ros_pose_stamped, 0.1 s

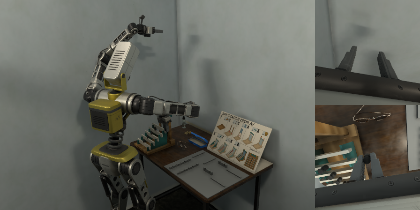R 393 -123 174, 18 -8 -98, -38 -92 0, 15. L 539 -8 848, 90 -39 -17, -39 -92 0, 48. Base. Camera -1162 -1115 1018, 78 53 -33, 55 -84 -6
right_pose: {position: {x: 0.3928, y: -0.1229, z: 0.1737}, orientation: {x: 0.976, y: -0.195, z: 0.098, w: 0.019}}
right_gripper: {position: 0.0150}
left_pose: {position: {x: 0.5386, y: -0.0082, z: 0.8482}, orientation: {x: 0.750, y: -0.154, z: 0.630, w: 0.130}}
left_gripper: {position: 0.0484}
base: {forward: 0.0000, left: 0.0000, turn_left: 0.000}

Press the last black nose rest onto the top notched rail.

right_pose: {position: {x: 0.4192, y: -0.0803, z: 0.1847}, orientation: {x: 0.976, y: -0.194, z: 0.099, w: 0.018}}
right_gripper: {position: 0.0000}
left_pose: {position: {x: 0.5385, y: -0.0080, z: 0.8482}, orientation: {x: 0.750, y: -0.154, z: 0.630, w: 0.130}}
base: {forward: -0.0001, left: 0.0000, turn_left: 0.000}
